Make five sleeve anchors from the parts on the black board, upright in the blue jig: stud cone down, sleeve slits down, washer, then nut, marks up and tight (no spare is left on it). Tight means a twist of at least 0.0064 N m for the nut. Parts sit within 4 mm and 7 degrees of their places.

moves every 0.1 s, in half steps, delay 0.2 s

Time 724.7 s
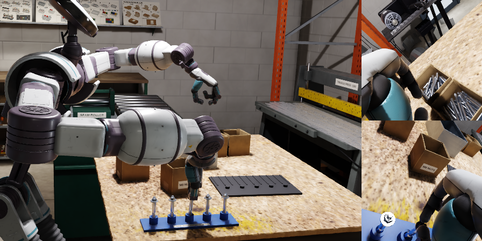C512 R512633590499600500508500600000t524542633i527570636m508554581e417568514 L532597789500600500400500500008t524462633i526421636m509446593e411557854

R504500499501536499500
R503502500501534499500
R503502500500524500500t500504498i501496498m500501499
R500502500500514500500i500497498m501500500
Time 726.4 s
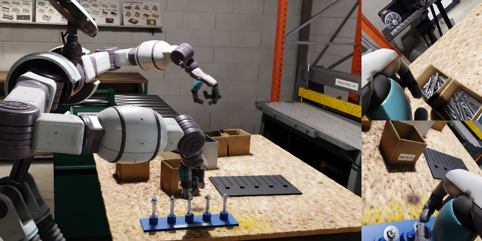C512 R511633590499600500540500592000t525542633i527570636m509555584e407565512 L532598789500600500400500500008t524462633i526421636m509446593e411557854

Ri500502500
Rt500497500i499504500
Rt500494500i499508500m500499503
Rt500491500i499510500m500499506
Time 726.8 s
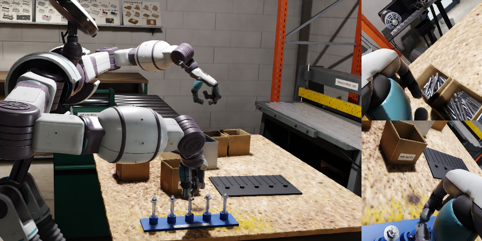C512 R511633590499600500540500592002t524541633i527572636m509555584e407565512 L532598789500600500400500500008t524462633i526421636m509446593e411557854

Rt500490499i499511499m500500507
Rt500491499i499511499m500500505
Rt499489504i498511500m500500503
Ri498508502
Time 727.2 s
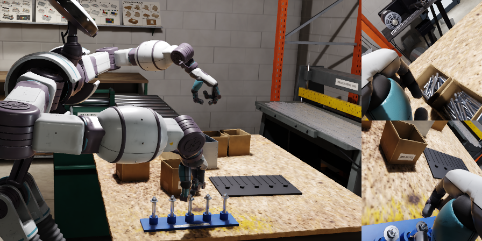C512 R511633590499600500540500592020t524529633i526586635m509554591e407565512 L532598789500600500400500500008t524462633i526421636m509446593e411557854

Rt500496502
Rt500500499m500500501
R500498500
hold
R500496500
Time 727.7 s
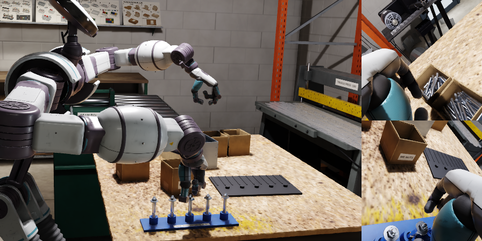C512 R511633590499600500540500592031t524522636i524593637m509554593e407565512 L532598789500600500400500500008t524462633i526421636m509446593e411557854

R500490500
R500470500
R499448501
R487424509
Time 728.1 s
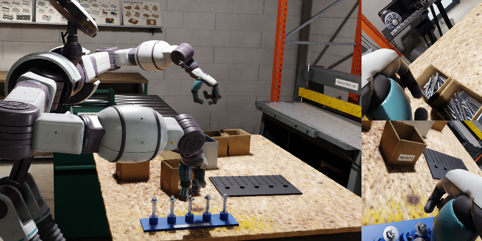C512 R511631590499600500540500592031t524523635i524593637m509554593e407565512 L532598789500600500400500500008t524462633i526421636m509446593e411557854

R472410520
R452410531
R439418541500500500500
R439432541
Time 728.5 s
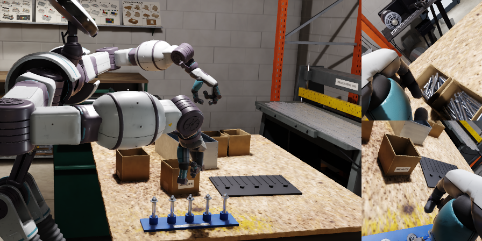C512 R507615593499600500540500592031t524523635i524593637m509554593e403562511 L532598789500600500400500500008t524462633i526421636m509446593e411557854

R448444535
R462458527
R474472519
R487486509
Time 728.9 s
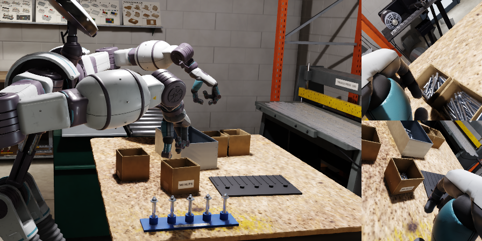C512 R495601601500600500540500592031t524523635i524593637m509554593e398560511 L532597789500600500400500500008t524462633i526421636m509446593e411557854

hold
R500500500
hold
hold
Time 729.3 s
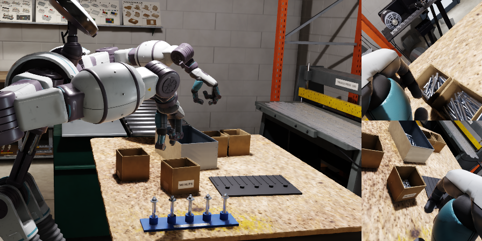C512 R493598603499600500540500592031t524523635i524593637m509554593e397560511 L532598789500600500400500500008t524462633i526421636m509446593e411557854

hold
hold
hold
hold
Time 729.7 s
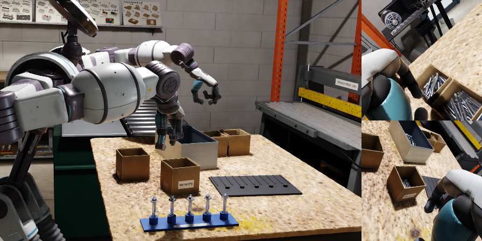C512 R493598603499600500540500592031t524523635i524593637m509554593e397560511 L532598789500600500400500500008t524462633i526421636m509446593e411557854

hold
hold
hold
hold
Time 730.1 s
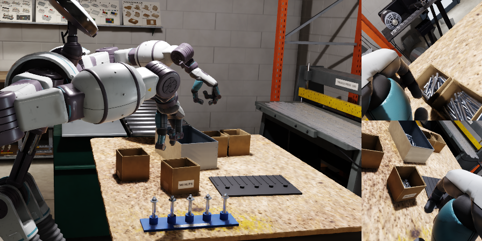C512 R493598603499600500540500592031t524523635i524593637m509554593e397560511 L532598789500600500400500500008t524462633i526421636m509446593e411557854

done
